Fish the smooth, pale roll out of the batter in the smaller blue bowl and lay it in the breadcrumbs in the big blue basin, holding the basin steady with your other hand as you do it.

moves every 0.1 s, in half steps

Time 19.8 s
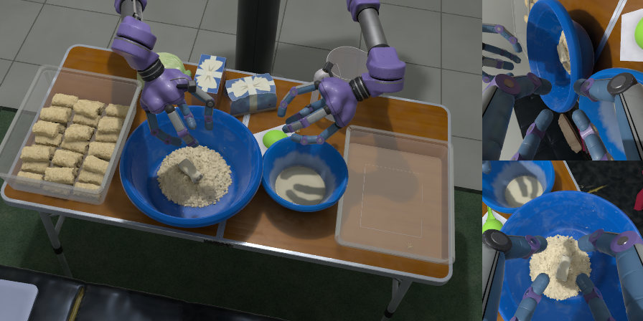C556 R482796475548582469413540473066t500457679i543500679m500543679r457500679 L545801488417552481520560577050t500535679i535500679m500466679r465500679

hold
hold
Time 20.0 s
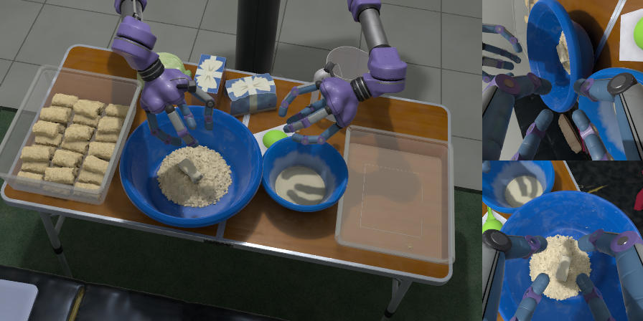C556 R482796475548582469413540473066t500457679i543500679m500543679r457500679 L545801488417552481520560577050t500535679i535500679m500466679r465500679

hold
hold
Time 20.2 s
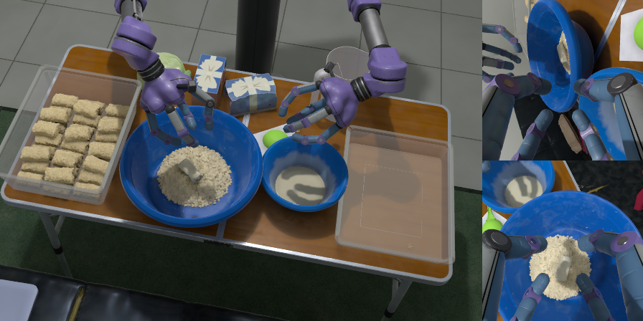C556 R482796475548582469413540473066t500457679i543500679m500543679r457500679 L545801488417552481520560577050t500535679i535500679m500466679r465500679

hold
hold
